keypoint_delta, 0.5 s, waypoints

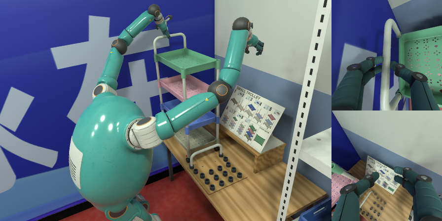R 403 345 1175, 44 66 61, 85 -8 -52, 32, tips 0 -25 145, 12 24 146, -12 24 147. L -19 317 1644, 27 76 59, 36 49 -79, 12, tips 0 15 145, 12 -15 146, -12 -15 146. Base. Camera 1660, -5 48 88, 99 10 0

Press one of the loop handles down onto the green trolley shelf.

R499499500497502502504501497t500500500i500499500m500500500 L493519498502492510510504490t500490496i500507498m500509497 B500500500
